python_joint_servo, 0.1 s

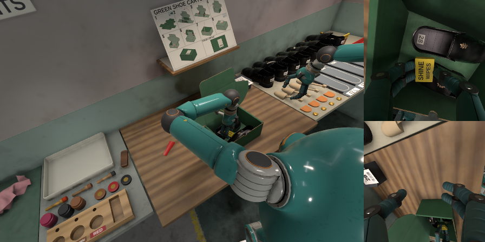R joints 105 77 -94 102 105 -55 -145, 537 -227 186, 26 28 -93, -95 -10 -29, 66, tips 0 -42 146, 12 42 146, -12 40 146. L joints 87 56 -76 109 -94 82 20, 435 144 84, -1 0 -100, 63 -78 -1, 30, tips 0 24 146, 12 -24 147, -12 -23 147. Torso joints 467. Base. Camera -165 397 824, 72 -2 -70, -17 -98 -14
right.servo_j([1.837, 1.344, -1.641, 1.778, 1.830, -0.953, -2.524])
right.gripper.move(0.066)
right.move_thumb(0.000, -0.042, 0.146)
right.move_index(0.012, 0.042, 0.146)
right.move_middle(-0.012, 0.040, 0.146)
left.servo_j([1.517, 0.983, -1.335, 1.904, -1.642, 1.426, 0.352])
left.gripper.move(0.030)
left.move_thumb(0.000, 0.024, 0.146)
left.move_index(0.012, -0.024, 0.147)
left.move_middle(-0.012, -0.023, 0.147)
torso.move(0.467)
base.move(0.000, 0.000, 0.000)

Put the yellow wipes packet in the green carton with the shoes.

right.servo_j([1.836, 1.344, -1.641, 1.778, 1.831, -0.953, -2.525])
right.move_thumb(0.000, -0.043, 0.145)
right.move_middle(-0.012, 0.041, 0.146)
left.servo_j([1.479, 0.964, -1.356, 1.887, -1.687, 1.393, 0.323])
left.gripper.move(0.015)
left.move_thumb(0.000, 0.019, 0.144)
left.move_index(0.012, -0.019, 0.146)
left.move_middle(-0.012, -0.019, 0.146)
